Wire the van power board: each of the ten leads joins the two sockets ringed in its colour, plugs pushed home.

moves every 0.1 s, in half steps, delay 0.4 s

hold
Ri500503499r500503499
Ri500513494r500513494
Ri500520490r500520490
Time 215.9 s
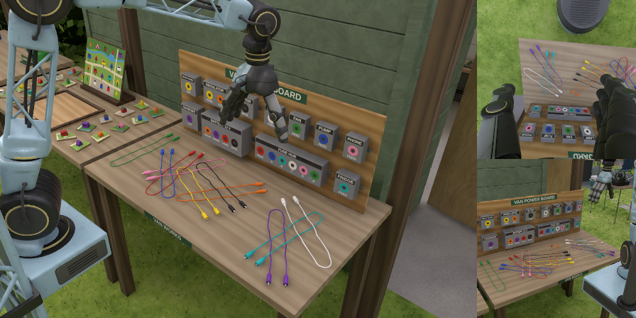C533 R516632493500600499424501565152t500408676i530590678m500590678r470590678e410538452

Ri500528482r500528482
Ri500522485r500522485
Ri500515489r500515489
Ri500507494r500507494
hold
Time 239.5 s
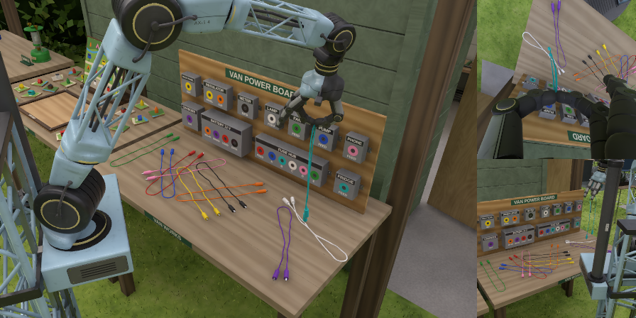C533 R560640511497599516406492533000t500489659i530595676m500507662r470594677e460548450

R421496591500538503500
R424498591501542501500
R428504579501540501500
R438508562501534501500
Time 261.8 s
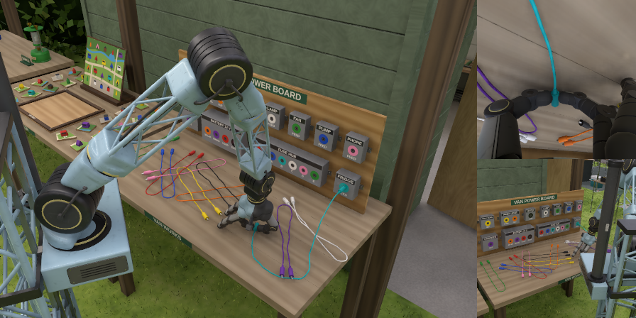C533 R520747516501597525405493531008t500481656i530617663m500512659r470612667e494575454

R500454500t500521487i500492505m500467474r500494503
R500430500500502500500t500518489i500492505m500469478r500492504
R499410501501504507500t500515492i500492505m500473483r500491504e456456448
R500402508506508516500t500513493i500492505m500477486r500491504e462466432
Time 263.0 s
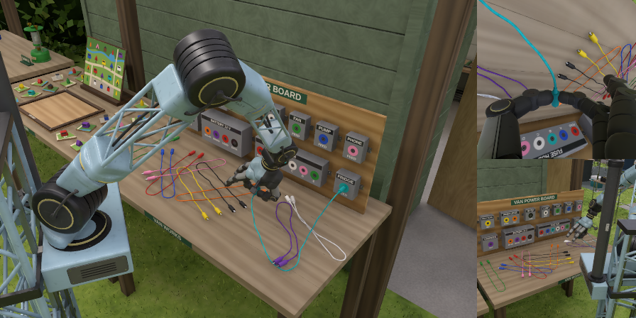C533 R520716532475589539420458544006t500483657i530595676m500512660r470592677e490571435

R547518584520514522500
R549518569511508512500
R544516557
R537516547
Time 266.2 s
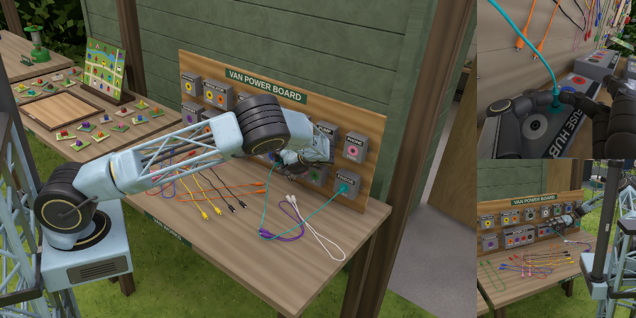C533 R543720580456560567456421542006t500482657i530594676m500512660r470594676e517613457

hold
hold
hold
R497498497
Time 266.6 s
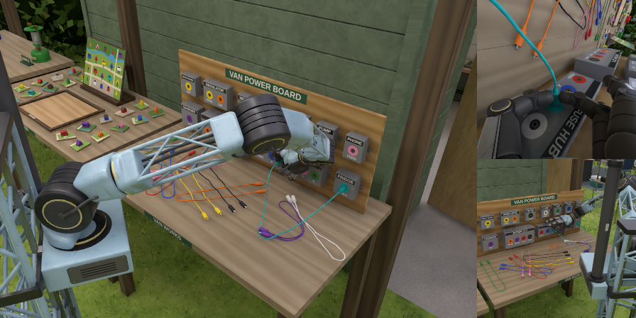C533 R544721581457560567456421542006t500483657i530594676m500512660r470594676e517613457

hold
R496498496
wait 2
R497498497t500511494m500480488
Rt500500499m500499500
Rt500499500m500500501
R499500499m500501500
Rt500499500
R494500497i500502499m500501499r500502499
R482500481t500495500m500504499
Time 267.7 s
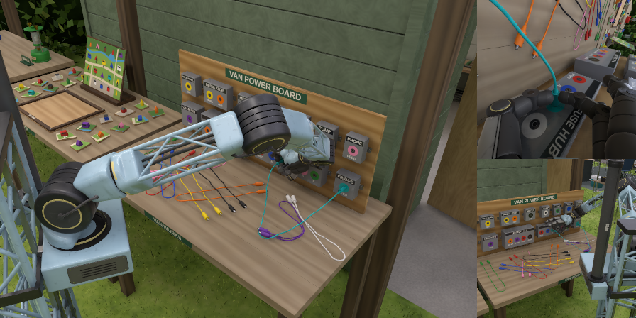C533 R544720581457560567456421542006t500482657i530594676m500512661r470594676e517613457

R469498463t500495500m500504499
R458488439m500504499
R450476418t500499500i500513494r500513493
R453458407499500499500t500497500i500516491m500504500r500520489
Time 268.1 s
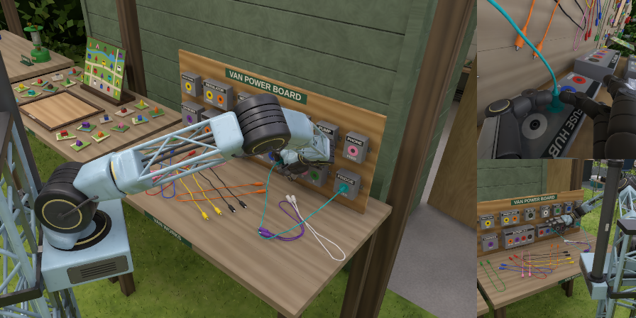C533 R543720580457560567456421542011t500480657i530595676m500515661r470595676e517613457

R451446417495498494500i500520488m500505500
R438460473487492485500t500498501i500517488r500514490
R419482536479488474500i500513490r500511491
R413502579473486465500i500508494r500509493e447422602
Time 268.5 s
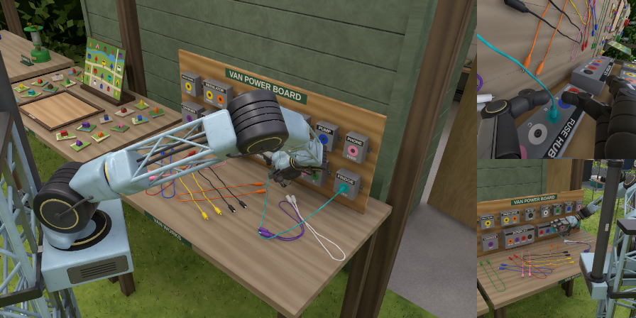C533 R534717566457560568456421542019t500476657i530602673m500519660r470601673e514605445

R417508590473486462500t500503500i500505496m500498500r500506495e451442607
R430510580478488464500t500506500m500495500e456456600
R440510574482488465500e453460597
R445508567484490468500m500495500e449464595
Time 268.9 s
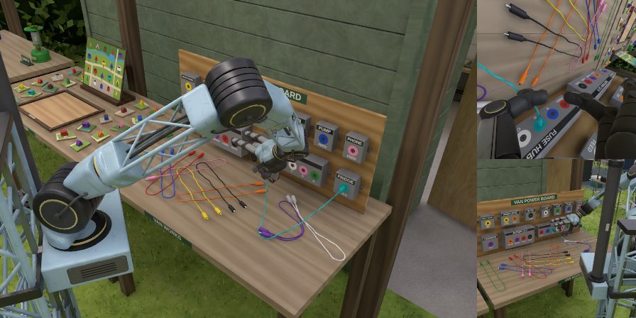C533 R520711564463572558443433548025t500474658i530621659m500523660r470620660e504587444

R448508558487490471500t500502499i500500499m500495498r500503497e445468591
R452506554489490473500t500498500i500501499m500499500r500505496e442470588
R455506552490492474500t500501500e439474588
R458510555490492474500t500505497i500502498m500491496r500503497e439480588
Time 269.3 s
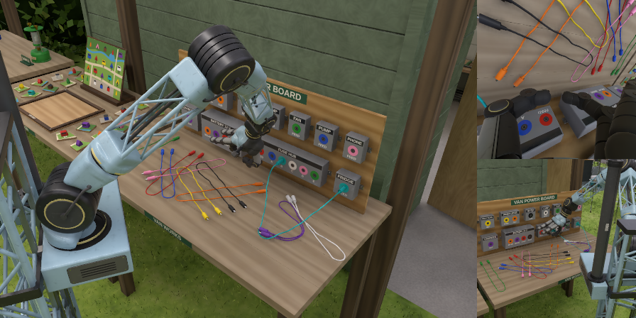C533 R506714581480588544424458550017t500479658i530624658m500519660r470620661e495577465

R456516556491492476500t500501500i500502498m500500501r500502498e442490588
R459520559491492476500t500501500i500504496m500501501r500504497e442496588
R463532561494492478500m500505502r500505496e449512590
R471552567495496486500i500505496
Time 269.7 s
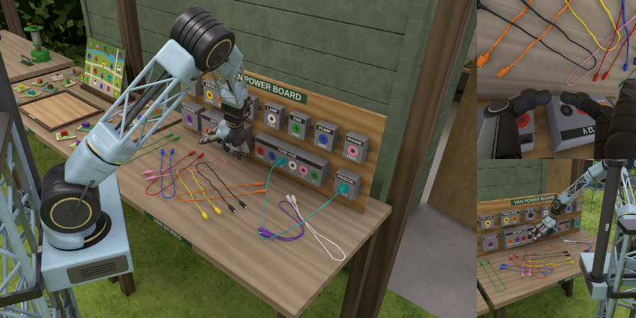C533 R496716593494593536415477547014t500479658i530622660m500517660r470622660e483572483

R484566560498498491500i500505496
R499566547
R509554527i500501499
R513540515
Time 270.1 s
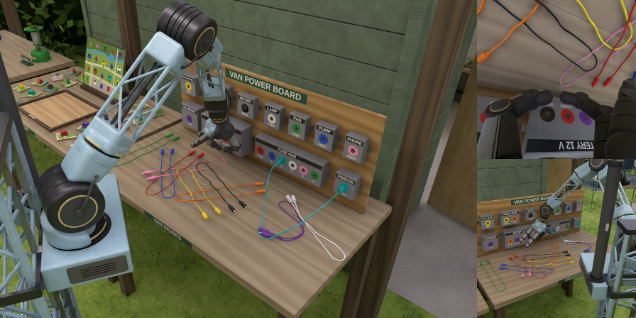C533 R488721605507595530410493543012t500481658i530621660m500516660r470624658e473572502

R508526509
hold
hold
hold
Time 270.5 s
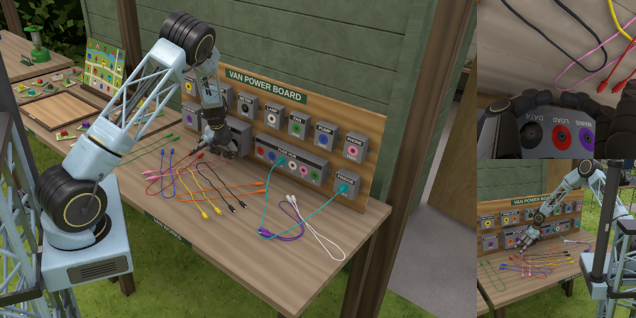C533 R488734614509595529409496542012t500481657i530624658m500517660r470625657e470581516

R501510501
R503522506
R501532507
R501534507
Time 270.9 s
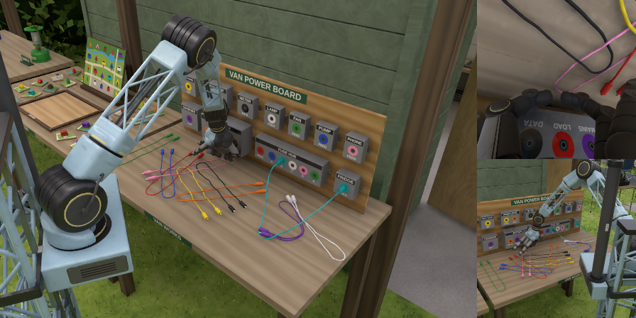C533 R489736615510595530409496542012t500481657i530623658m500517660r470625657e471584519

R500532503
R501526501
R500518500i500502498
R500514500
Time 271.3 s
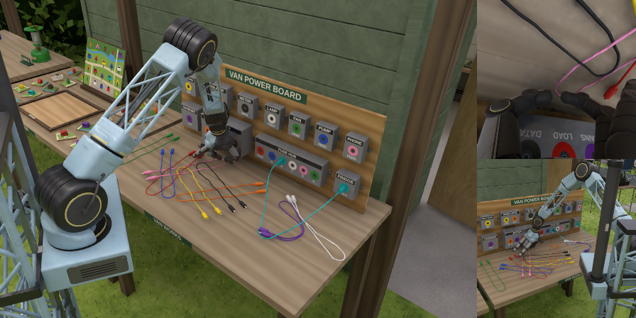C533 R489741616509595530409496542012t500481657i530623658m500517660r470625657e471586521

R500510500500500500500
R499508499i500501498
Rt500503501i500500499m500497500
Rt500504501i500499500m500495500
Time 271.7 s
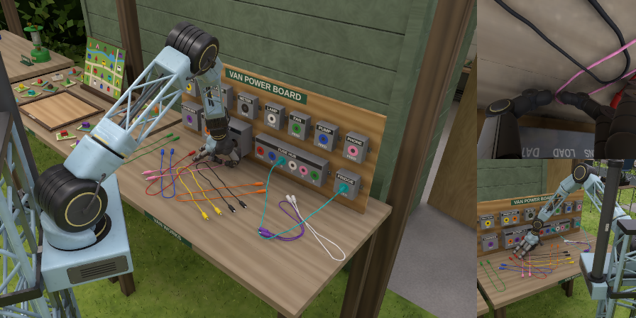C533 R489746617509595530409495542012t500481657i530625657m500517660r470625657e472590524

hold
Rt500503501m500495500
Rt500503501m500495500
Rt500503501i500501499m500495500
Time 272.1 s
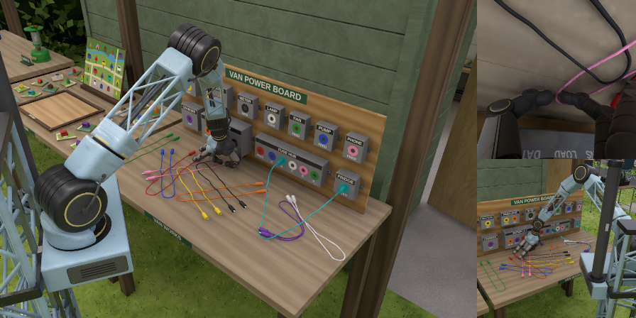C533 R489746617508595530409494542010t500482657i530624657m500516660r470625657e474591523

Rt500503501m500495500
Rt500503501m500495500
Rt500504501m500495500
Rm500499499
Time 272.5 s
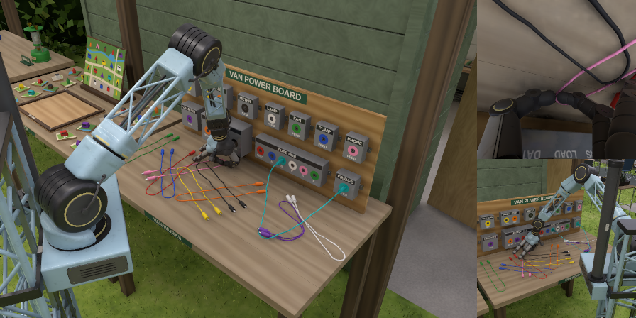C533 R489746617507595530410494542000t500486657i530624658m500510660r470625657e474591523

Rt500501499m500497498
Rt500503498i500499501m500492496r500497503
Rt500505496i500494505m500488493r500493506
Rt500507496i500490508m500487492r500493506
